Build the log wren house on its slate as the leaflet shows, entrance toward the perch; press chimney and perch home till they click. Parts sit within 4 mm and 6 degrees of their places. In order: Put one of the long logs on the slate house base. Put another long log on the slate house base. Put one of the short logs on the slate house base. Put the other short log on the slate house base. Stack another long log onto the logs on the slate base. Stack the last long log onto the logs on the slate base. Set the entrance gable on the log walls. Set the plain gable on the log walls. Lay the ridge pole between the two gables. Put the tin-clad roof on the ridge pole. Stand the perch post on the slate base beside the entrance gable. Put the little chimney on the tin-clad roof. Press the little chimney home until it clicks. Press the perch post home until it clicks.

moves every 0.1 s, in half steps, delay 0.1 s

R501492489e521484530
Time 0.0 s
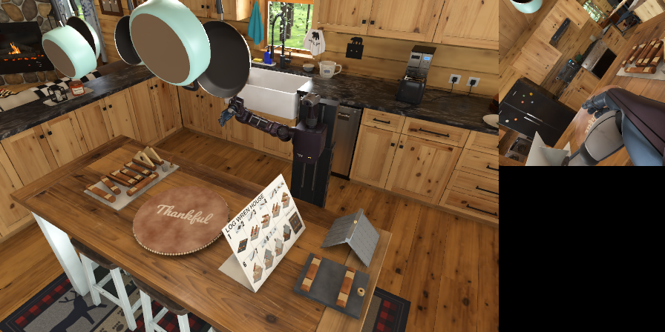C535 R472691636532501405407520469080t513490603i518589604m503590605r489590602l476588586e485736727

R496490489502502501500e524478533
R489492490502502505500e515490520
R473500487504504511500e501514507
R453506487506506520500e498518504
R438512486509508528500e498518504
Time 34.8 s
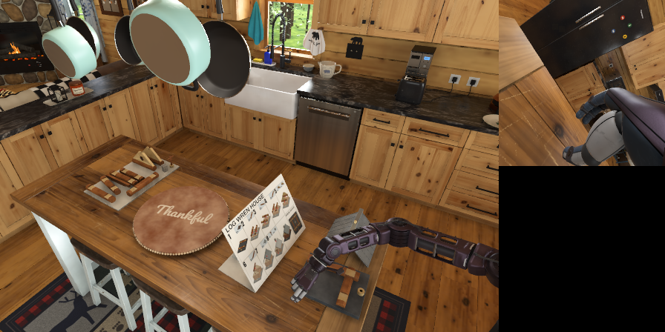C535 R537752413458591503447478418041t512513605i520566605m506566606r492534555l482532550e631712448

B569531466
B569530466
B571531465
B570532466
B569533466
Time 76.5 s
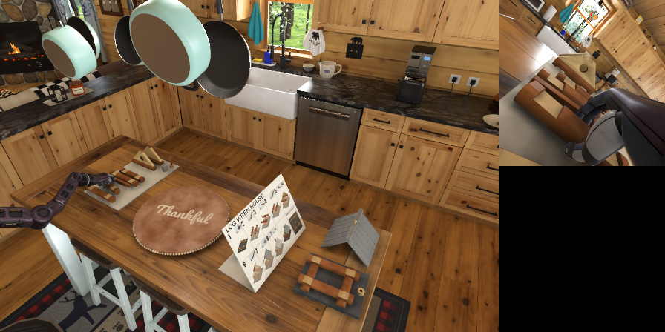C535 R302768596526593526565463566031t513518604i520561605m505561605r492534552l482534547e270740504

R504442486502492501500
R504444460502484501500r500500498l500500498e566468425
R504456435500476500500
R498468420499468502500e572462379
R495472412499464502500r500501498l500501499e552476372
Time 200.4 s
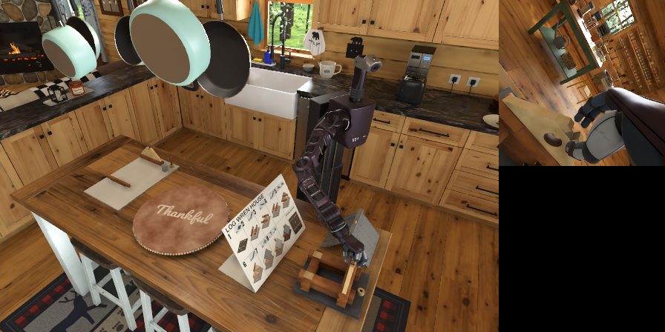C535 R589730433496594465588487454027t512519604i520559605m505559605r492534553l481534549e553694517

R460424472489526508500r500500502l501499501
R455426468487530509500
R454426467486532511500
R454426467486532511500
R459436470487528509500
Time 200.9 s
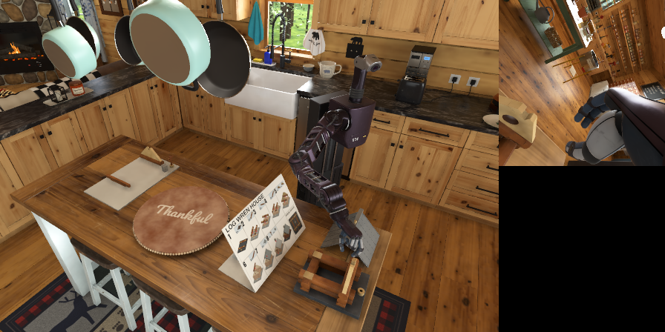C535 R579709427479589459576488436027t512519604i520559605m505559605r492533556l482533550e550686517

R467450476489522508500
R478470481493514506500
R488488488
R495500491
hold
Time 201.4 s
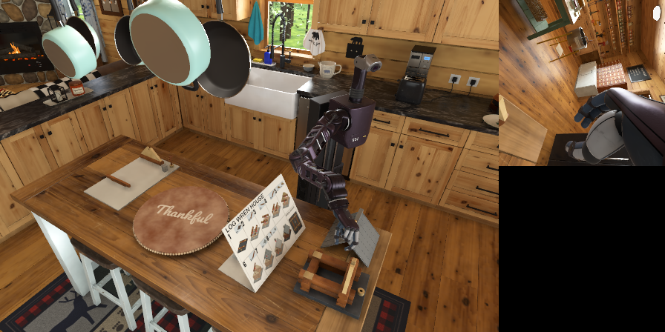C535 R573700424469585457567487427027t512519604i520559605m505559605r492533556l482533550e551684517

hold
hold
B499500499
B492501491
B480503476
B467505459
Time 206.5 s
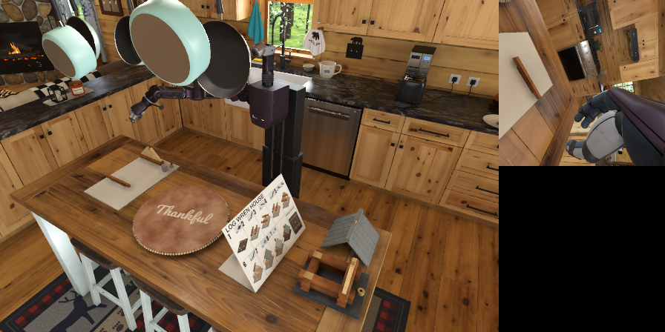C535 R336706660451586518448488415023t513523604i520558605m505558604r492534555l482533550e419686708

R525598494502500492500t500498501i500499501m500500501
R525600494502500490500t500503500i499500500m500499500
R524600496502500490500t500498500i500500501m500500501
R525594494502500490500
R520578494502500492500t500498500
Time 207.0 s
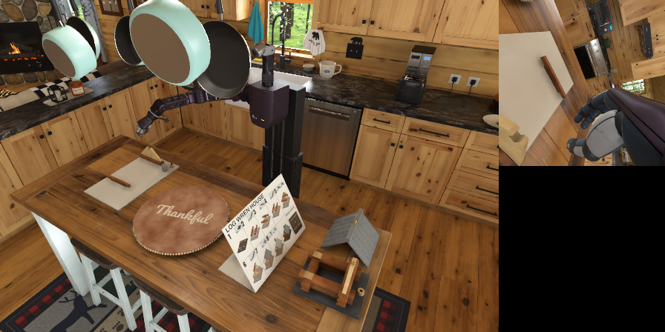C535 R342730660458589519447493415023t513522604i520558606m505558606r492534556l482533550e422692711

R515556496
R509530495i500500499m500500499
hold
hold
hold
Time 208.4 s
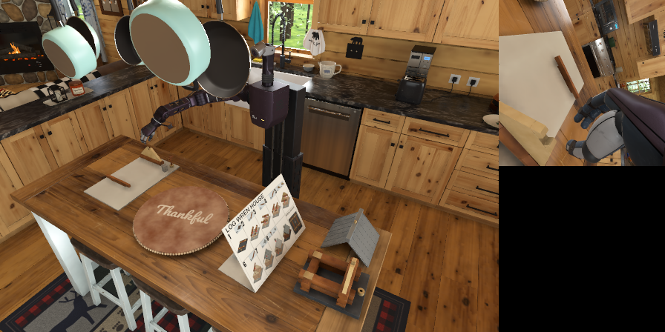C535 R345737659460590519447494415024t513521604i520558605m505558605r492534556l482533550e423694712

R505550504
R506560505
R504556502
R503550499
R502542496
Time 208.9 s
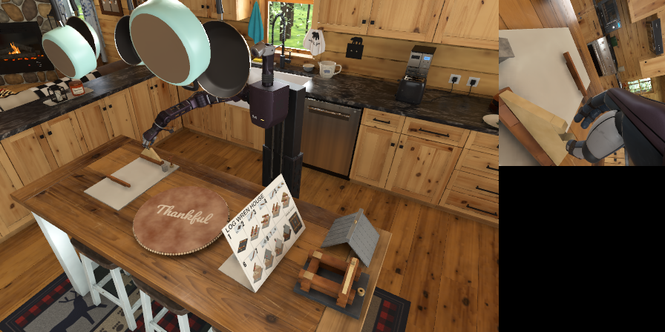C535 R345748661460590519447495415024t513521604i520558605m505558605r492534556l482533550e424699711

R504536497
R504530495
R502518496
hold
R502504496
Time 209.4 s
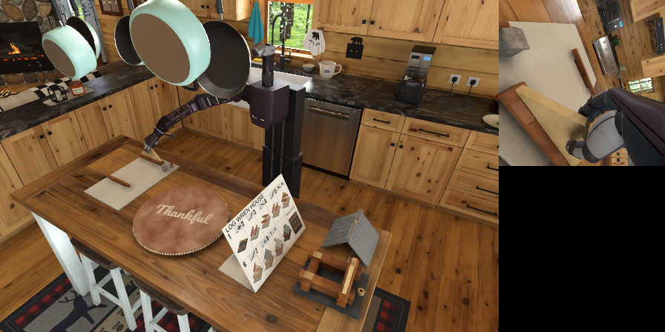C535 R345755661460590519447495415024t513521604i520558605m505558605r492534556l482533550e424701710

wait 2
Rt500504500i500496500m500496500
hold
Rt500504500i500496500m500496500
Rt500503500i500496500m500496500
Rt500503500i500496500m500496500
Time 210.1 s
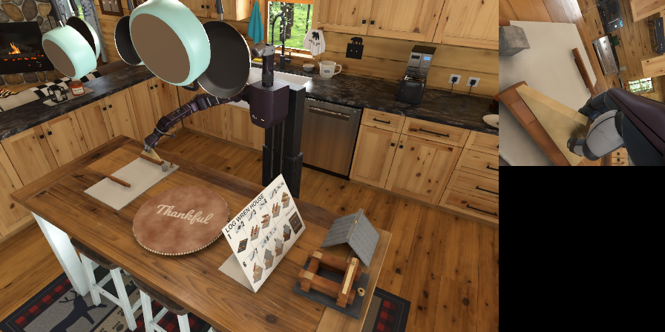C535 R346755661460590519447495415016t513525604i520554605m505554605r492534556l482533550e424701710

Rt500503500i500496500m500496500
Rt500504500i500496500m500495500
Rt500501500i499500500m500499500
Rt500506498i499498499m500498499r500500499
Rt501511497i499497499m500497498r500500497l500500498
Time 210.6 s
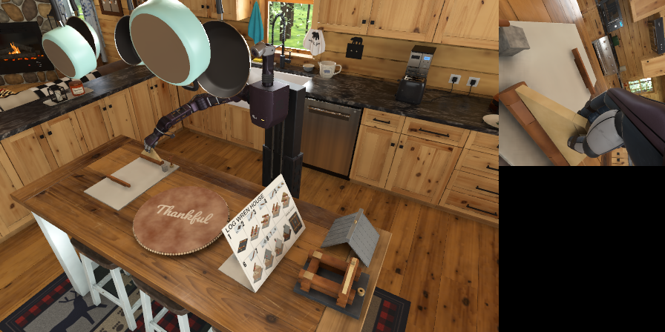C535 R346755661460590519447495415011t513527605i520551605m505551606r492534555l482533550e424701710

Rt501512496i499495498m500495497
Rl501500498
R503496495i499493498m500493497r500500498l501500498
R503482495r500500498
R501454494500498500500r500500498l500500498
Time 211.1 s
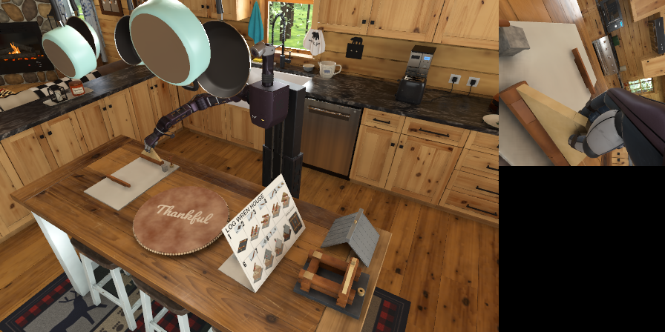C535 R346753661460590519447495415009t513528604i519550605m506550605r492534552l483533547e424700710

R500426491499496502500
R496404485500490504500t501512496i500495498m499495498r500500498l500500498
R493394477501482507500
R489390471502476510500
R488390470501474512500r500501498l500501499
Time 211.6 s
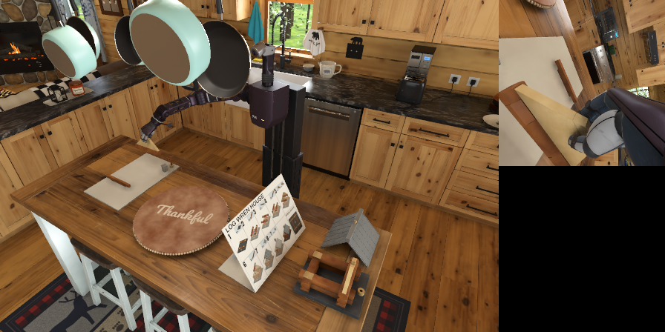C535 R344730657454588515457493410009t513528604i520550605m505550605r492534549l482533544e422692712

R488392470500474513500e494460508
R488390470498474513500e492458503
R489390471499474511500e490464493
R490392469501474512500
R489392468501474512500m500494498r499501499l500501499
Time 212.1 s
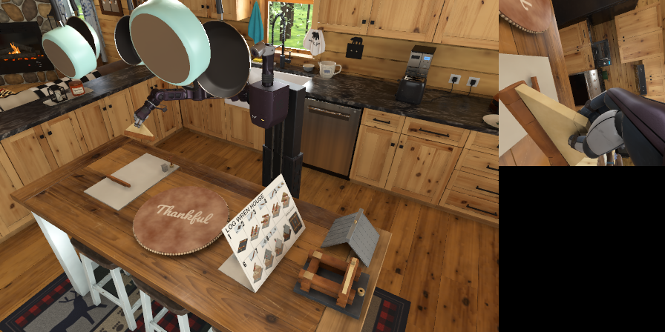C535 R340701651443582503479489403009t513528604i520550605m505550605r492535548l482534544e419685707

R487394467498474513500
R489404473499476511500
R492426479500482509500
R496454485502490505500
R497480492501496503500
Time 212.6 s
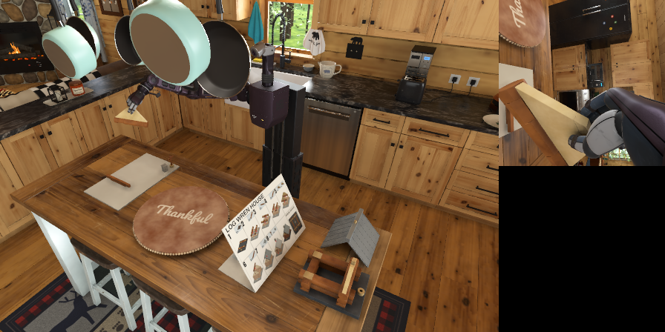C535 R338680645437577492498488401009t513528604i520550605m506550605r491536547l482535543e415677696

hold
hold
hold
B500500501
B500504507
B499511519
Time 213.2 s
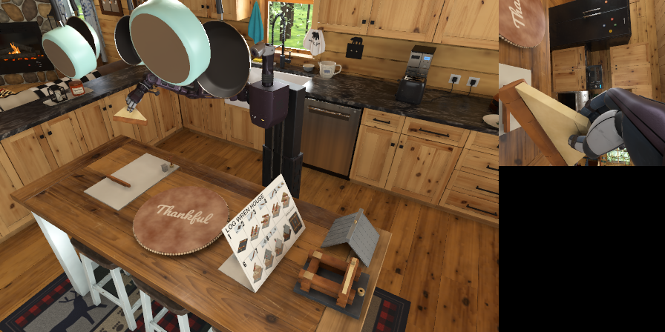C535 R337679645437577492499488401009t513528604i520550605m506550606r491536547l482535543e415676695

B498520533
B497527546
B497534558
R505500498 B497538567
Rt501511497m499493497 B496543573
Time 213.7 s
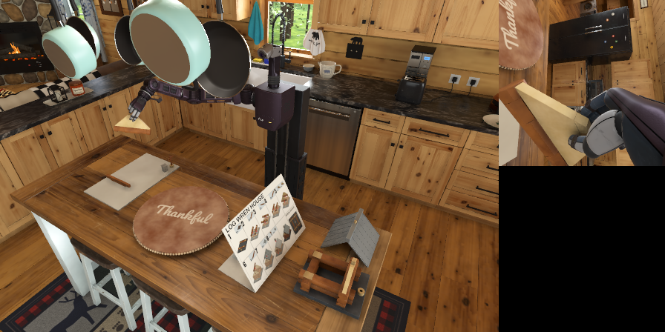C535 R356678605438577482515489402009t513528604i520550605m506550606r491536547l482535543e425676665

B496543575
B495543575
B493541572
B493539567
B494535561
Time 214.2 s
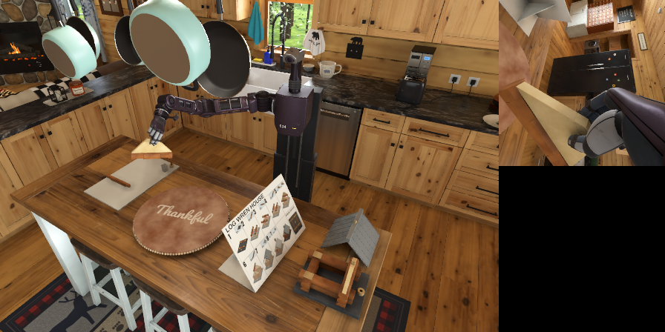C535 R400677548445576466541488409009t513528604i520550605m505550605r491536547l482535543e448676624

B496528549
B498522538
B499514525
B500507511
R492500498 B501505508
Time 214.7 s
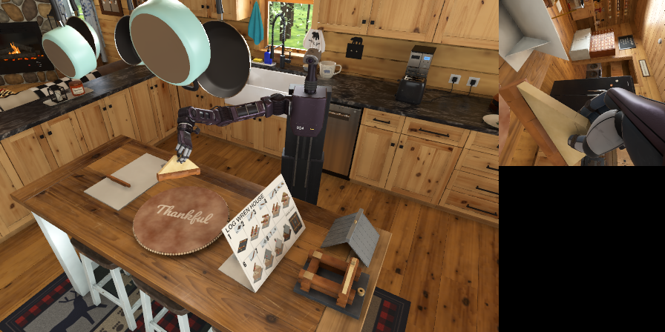C535 R428679521451577458554489416009t513528604i520550605m505550605r491536547l482535543e463676606

B505509517
R491502487 B509516532
B512523545
B514528555
B516533564
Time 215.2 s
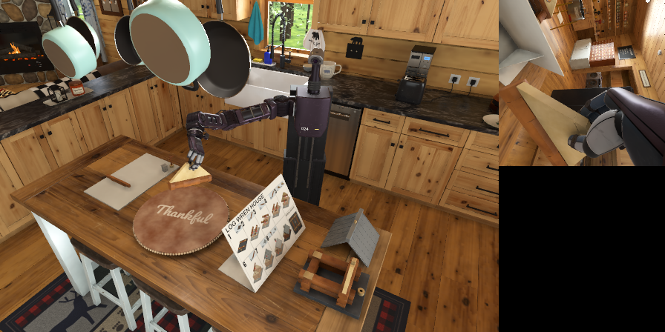C535 R449679500457577453562488423009t513528604i520550605m505550605r491536547l482535543e479676584

B518536570
B519539575
B518539575
R497502492 B517537572
B517535568
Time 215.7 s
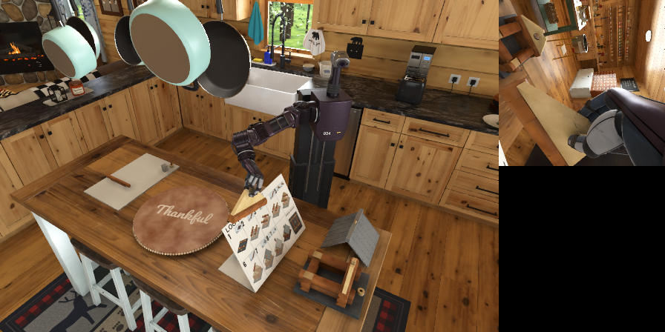C535 R511679459470577444581489442009t513528604i520550605m505550605r491536547l482535543e518676549

B515531561
B513526552
B510520540
B507513526
B503506512
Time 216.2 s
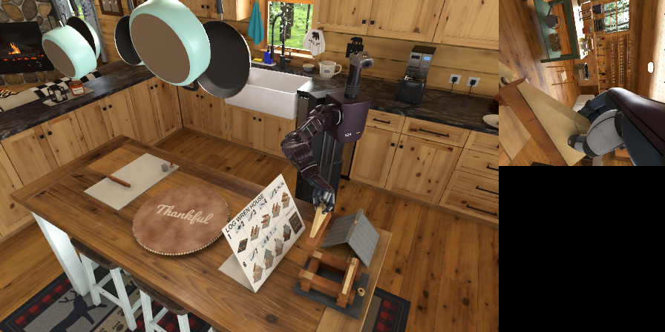C535 R562679441481577439590489459009t513528604i520550605m505550605r491536547l482535543e547676532

hold
hold
hold
hold
R502522496503500499500
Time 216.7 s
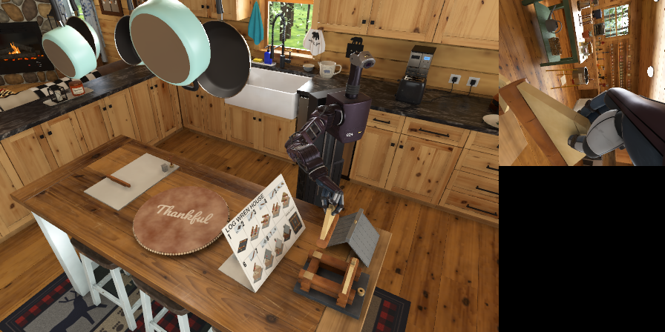C535 R564679441482577439591488460009t513528604i520550605m505550605r491536547l482535543e548676531

R495546506504502500500
R488576512509502500500
R487596514512502497500
R488610512514502498500
R490612511514502498500
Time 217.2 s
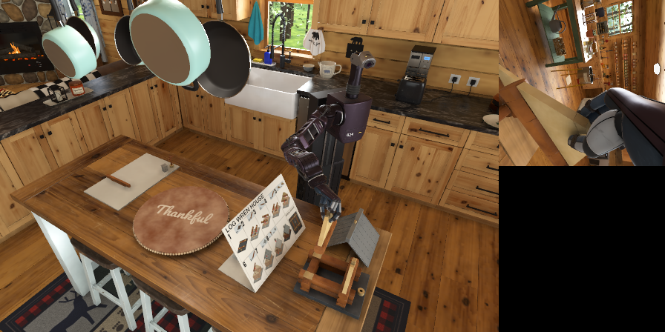C535 R563695445482581444590490457009t513528604i520550605m505550605r491536547l482535543e542684536

R490610511514502498500
R490608511512502497500
R489590508510502498500
R489566504507500499500
R492536498504500500500
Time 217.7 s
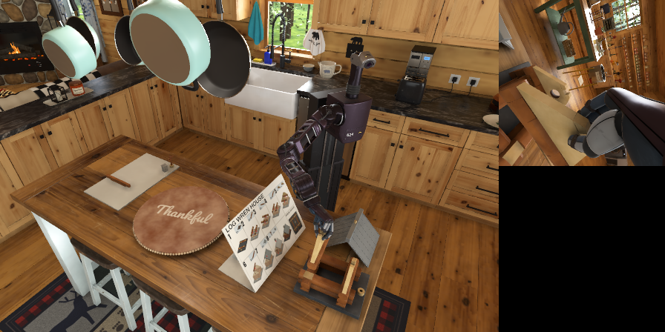C535 R562720449482586453589494455009t513528604i520550605m505550605r491536547l482535543e539692540

R496516494
Rt500512496i499496499m500493496
hold
hold
hold
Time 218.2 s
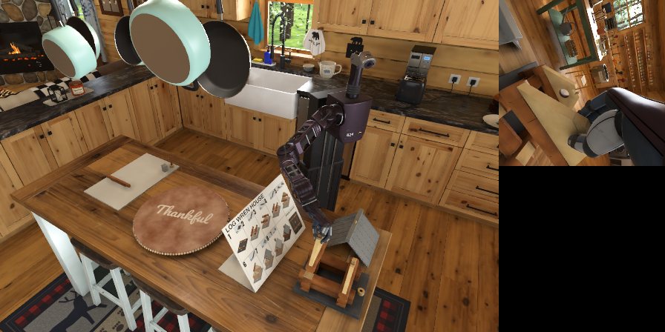C535 R562723450482587454589494455009t513528604i520550605m506550605r491536547l482535543e540692540

hold
R492504489
R490504489
R490504489
hold
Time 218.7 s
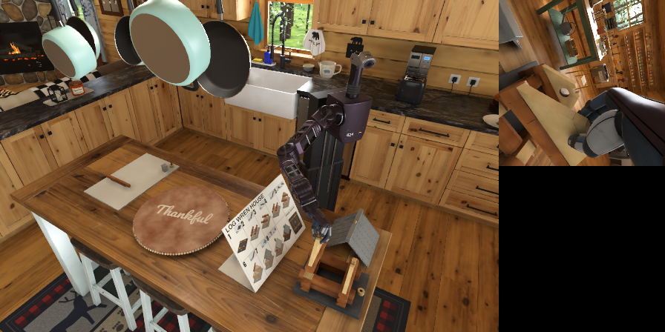C535 R561723450482587454589494455009t513528604i520550605m506550605r491536547l482535543e540692540

R495502491
hold
hold
R494530493502502501500
R491556496505502504500
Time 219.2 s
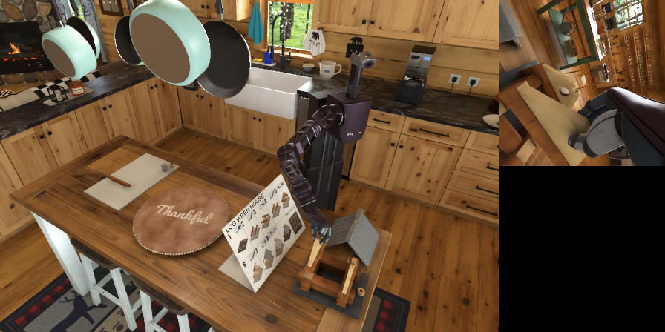C535 R560724450482587454589495455009t513528604i520550605m506550605r491536547l482535543e540693540

R491568496505502504500e483506518
R491562496505502504500e482500516
R494550495e482500516
R494538493e483504516
R495526491
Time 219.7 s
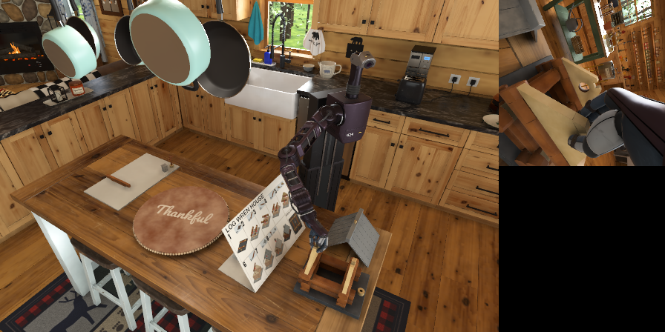C535 R560737451479588457589499454009t513528604i520550605m506550605r491536547l482535543e541696540

R495520491
R495514491
hold
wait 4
R494504493
hold
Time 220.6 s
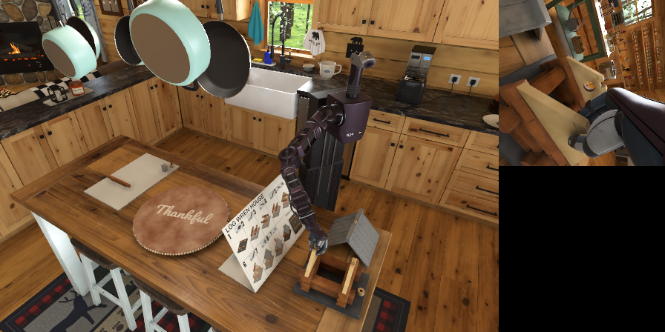C535 R560739451479588457589499454009t513528604i520550605m506550605r491536547l482535543e542698540

hold
hold
R496506489t500506499i500498500m499497499
Rt500499500i500499500m500499500
Rt500498500i500502500m500502500
Rt500496500i500504500m501504500
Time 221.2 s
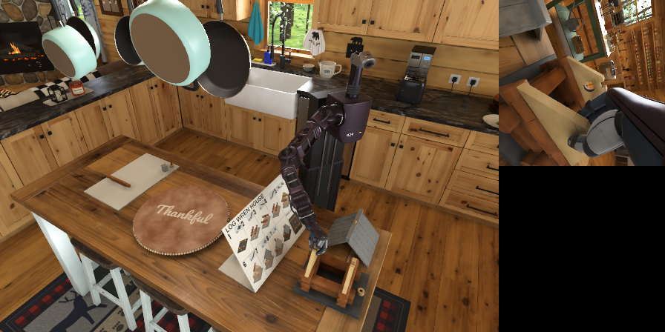C535 R560739451479588457589499454011t513526605i520550606m506550605r491536547l482535543e542698540

Rt500493500i500508500m500509500r500500501l500500501
Rt500494500r501497503l501498502
Rt500497500r500499505l500499503
R495504491m500501500r500499503l501498504
Rr500500502l500499505
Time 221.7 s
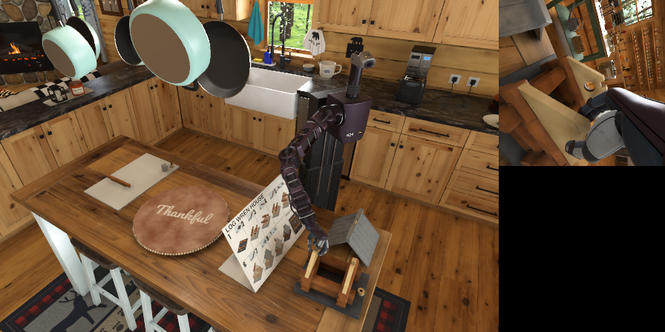C535 R560740451479588457589499454026t513520605i520558605m506559605r492534551l482534545e542698540

Rr500500502
R495498491
R495484491r500500502
R495464491501502498500r500500502
R494444490501506498500
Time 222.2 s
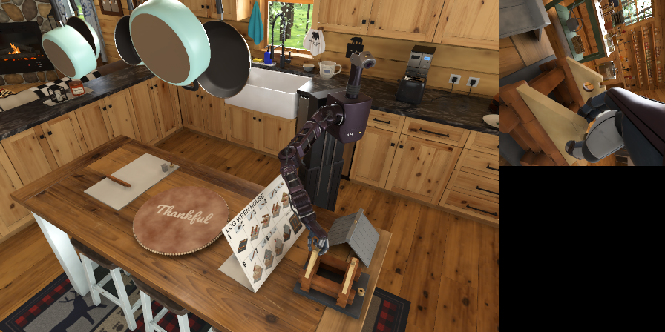C535 R560737451479588457589499454026t513520605i520559605m506559605r492534554l482533550e541696541

R487436490502514496500r500500502
R482446487503524493500r500500501
R478458485504532491500
R476464484505536489500
R476466484505538489500
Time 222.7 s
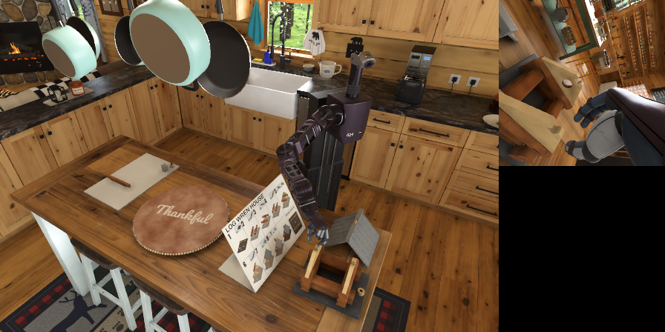C535 R557724450477590462580496441026t513520605i520559605m506559605r492534555l482533550e539691541

R476466486505538489500
R476466486504536491500
R476464486504536491500
R476466484505536489500
R476466484505536489500
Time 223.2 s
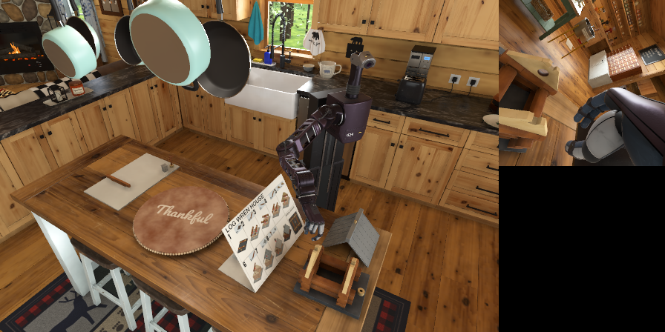C535 R551713449475594475554493416026t513520605i520559605m506559605r492534555l482533550e539687539

R475466484506536492500
R475464484506538492500
R476466484504538491500
R476466484505536489500
R478470485504532491500
